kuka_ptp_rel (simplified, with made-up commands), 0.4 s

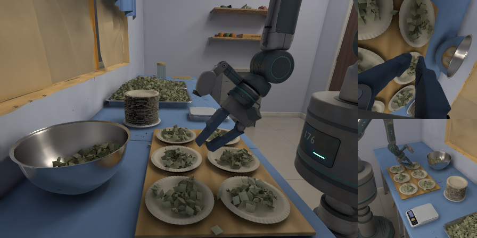R joints -8 38 139 1 -36 99, 526 67 116, 63 8 -78, 78 -7 62, 15. Torso joints 220. Base. Camera 617 531 342, -6 -94 -33, -100 5 3

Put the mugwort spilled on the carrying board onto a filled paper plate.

PTP_REL {A1 -7.50, A2 1.27, A3 -1.32, A4 16.08, A5 -2.02, A6 -4.89}
